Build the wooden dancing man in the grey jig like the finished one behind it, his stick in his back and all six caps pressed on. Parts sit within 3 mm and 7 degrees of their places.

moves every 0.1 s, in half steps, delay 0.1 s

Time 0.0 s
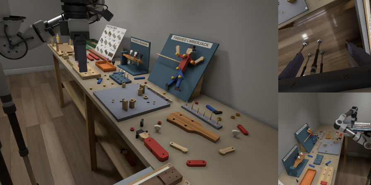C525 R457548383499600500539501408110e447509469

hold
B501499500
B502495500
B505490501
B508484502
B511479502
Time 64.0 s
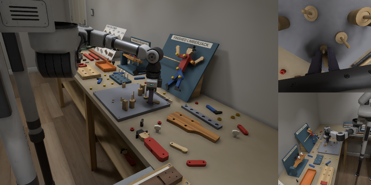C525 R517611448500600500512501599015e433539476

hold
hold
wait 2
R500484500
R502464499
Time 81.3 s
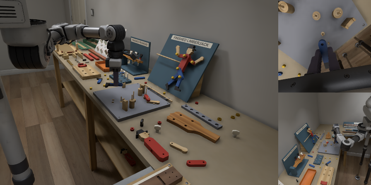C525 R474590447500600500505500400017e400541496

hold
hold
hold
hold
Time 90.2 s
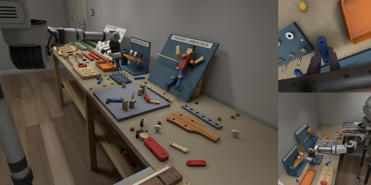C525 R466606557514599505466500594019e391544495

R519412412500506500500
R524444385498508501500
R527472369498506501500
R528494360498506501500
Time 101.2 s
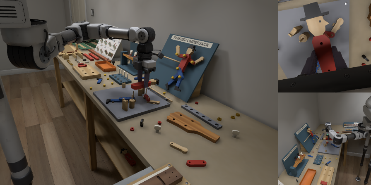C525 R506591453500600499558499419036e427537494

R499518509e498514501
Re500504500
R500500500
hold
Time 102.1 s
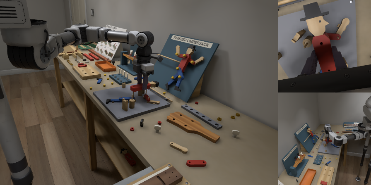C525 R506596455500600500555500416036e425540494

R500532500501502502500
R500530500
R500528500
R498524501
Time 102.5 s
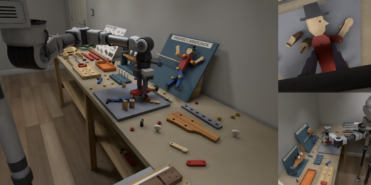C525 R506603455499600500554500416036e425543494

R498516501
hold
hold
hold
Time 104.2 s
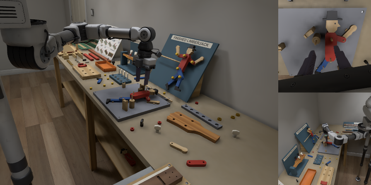C525 R505591463495600493576500435046e424538494

R498496582491414503500
R501500583491414503500
R500500581492416501500
R500500581491414499500
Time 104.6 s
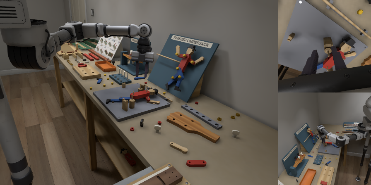C525 R505590479498599484599500489034e417537495

R501500583490414497500
R503498584492414496500
R503498584492416496500
R503498584493416494500
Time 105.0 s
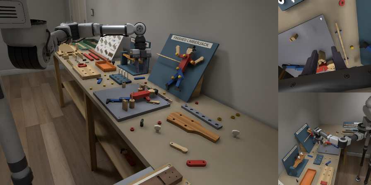C525 R505590496510598481588500547034e411538496

R501500585493414494500
R502500587495414491500
R503498589497414491500e477504500
R501498589498416494500
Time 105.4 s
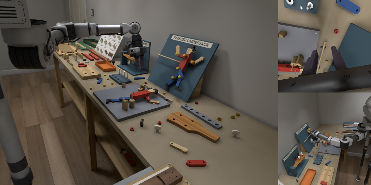C525 R505590513524596487546500589034e405538496

R501500589499416496500
R499512590501414497500
R497530586502418499500
R496562570500434500500
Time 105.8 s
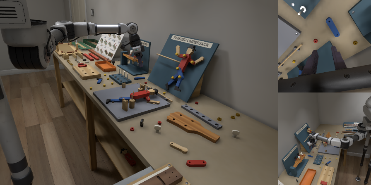C525 R505591531529596503489500599034e404537496

R498586548500454500500
R498582524500476500500
R499554509
R498526501502498499500
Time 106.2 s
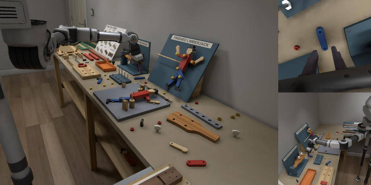C525 R505607540527596511461501592034e407543496

hold
hold
hold
R501514497500502500500
R500528494500504500500
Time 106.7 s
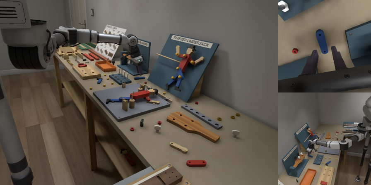C525 R505608540527596512461500592034e406544496

R500538494
R499534498
R500520500
hold
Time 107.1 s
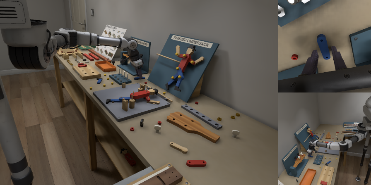C525 R505614539527596511462500593034e406547496

R500500500
R500500500500500500467
hold
hold
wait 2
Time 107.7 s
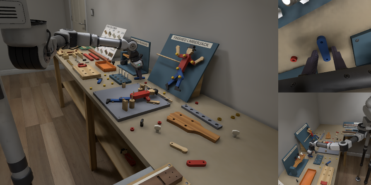C525 R505615539527596511462500593027e407547496

hold
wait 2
R500486500
R499470498
R498438494500498500500
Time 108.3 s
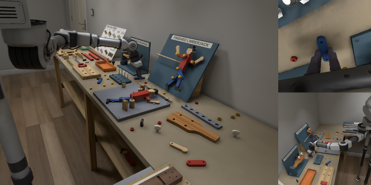C525 R505614539527596511462500593019e406547496

R499414485500496500500
R498400465500488500500
R496404437500480500500
R492428409498470501500
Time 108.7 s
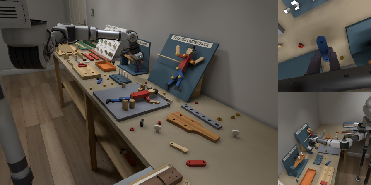C525 R504599536527595512459500591019e404538496

R489458389498464501500
R490484378498460501500e484460491
R488496374498460501500
R487502373498460501500
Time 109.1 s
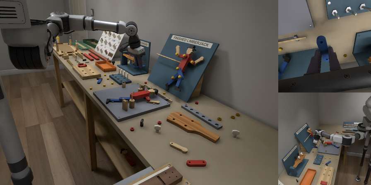C525 R503588515523595519439499579019e399527494

R487502373498458501500
R487502373498458501500
R489502372498458501500
R487502373498458501500e553498500
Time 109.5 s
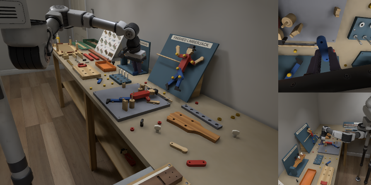C525 R500588490517596524419499559019e402520492

R487502371498456501500e565510502
R487502373498456501500e577502495
R487502373500458500500e586486485
R489502383500462500500
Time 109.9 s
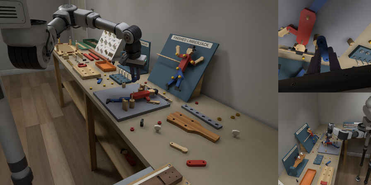C525 R498588464509596528405499532019e415519492

R490506397498466501500
R494510430498476501500
R496514461500486500500
R497510486
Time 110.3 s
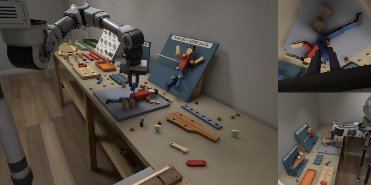C525 R496589444502596530401499510019e430516488

R499506496
R500502500
hold
hold
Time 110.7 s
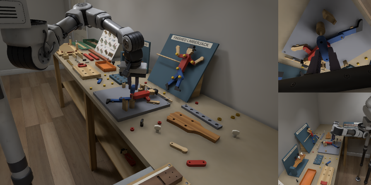C525 R495591442502595530400499508019e432516487

R501508502
R499518503
R499526503
R500526500
R500526500
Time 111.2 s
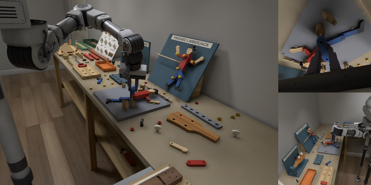C525 R495594442502595530400499508019e433518488

R500526500
R500524500
R500520500
R500512500
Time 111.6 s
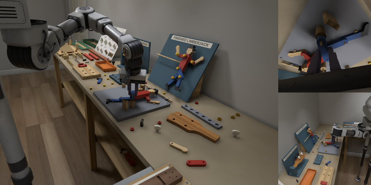C525 R495600442502595530400499508019e434521488

hold
hold
hold
R500500500500500500511
hold
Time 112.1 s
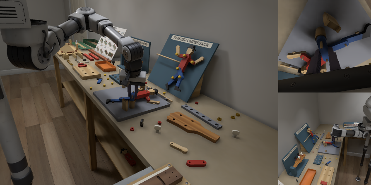C525 R495601442502595530400499508019e434521488

hold
hold
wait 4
R501486497496500501500
R504472492490502502500
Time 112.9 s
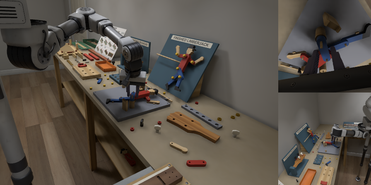C525 R495601442502595530400499508030e434521488

R516454475488512502500
R531446450488524502500
R551456418490538502500
R565476398490546502500
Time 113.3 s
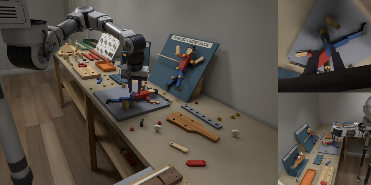C525 R498593438502597523401499516030e435519487

R569492387488552502500
R571498387489554504500
R569500385491554503500e599530445
R569502385491554505500
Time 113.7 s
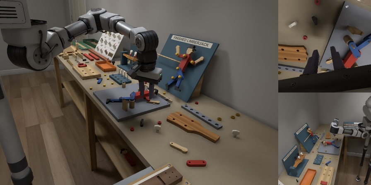C525 R512589416507599514413499548030e453521479

R569502387491554505500
R568500388492552507500
R568498388492552507500
R568498388492554507500
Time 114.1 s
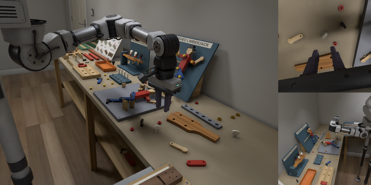C525 R527590391505600505440499580030e476528460

R568500390494554507500
R566504391496552506500
R564522396499550503500
R561544405500546500500
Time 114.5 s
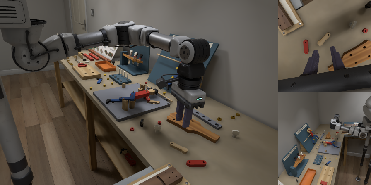C525 R541590369499600500473500596030e490532439

R547568432499534498500
R529582457499522498500
R513572484
R505548496
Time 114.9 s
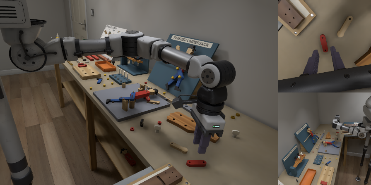C525 R548602356499600500494500600030e494539428

R503522501
hold
hold
hold
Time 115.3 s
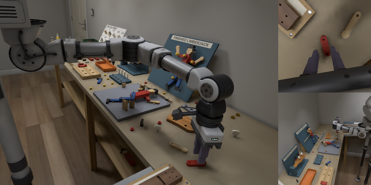C525 R549609356500600500495500600030e494542427

R499514503
R498528505500498500500
R498536505
R501532504
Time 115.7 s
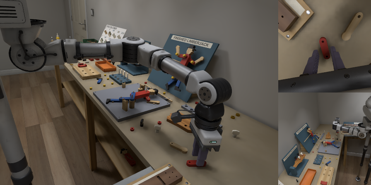C525 R549612356500600500494500600030e494543428

R500520500
R500508500
hold
R500500500500500500471
R500500500
hold
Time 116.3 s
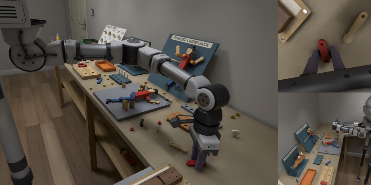C525 R549616356500600500494500600030e494545428

hold
hold
hold
hold
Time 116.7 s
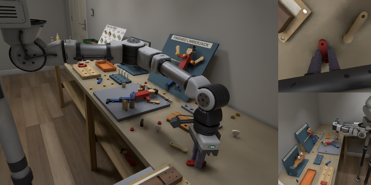C525 R549616356500600500494500600017e494545428

hold
R500486500
R498468501
R498436505500502500500
R495412515500504500500
R487398539500508500500
